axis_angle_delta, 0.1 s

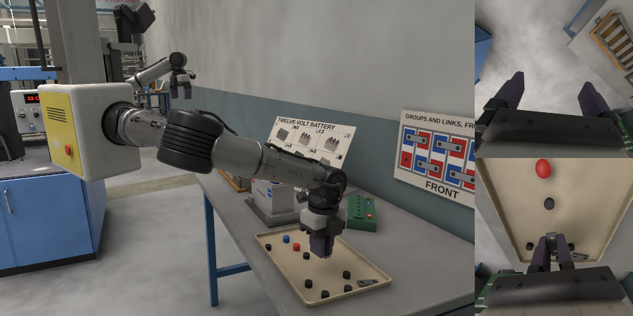R 214 -715 62, 0 0 -100, 94 -33 0, 16. L 548 233 368, 0 0 -100, 0 -100 0, 94. Base. Camera -394 -1016 477, 70 66 -27, 68 -74 -3

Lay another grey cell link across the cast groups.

right position: 0.6 1.1 5.8; rotation: 0.33 0.15 -0.93 0.2; gripper: 0.9
left position: 0.0 0.0 0.0
base: 0.0 0.0 0.0
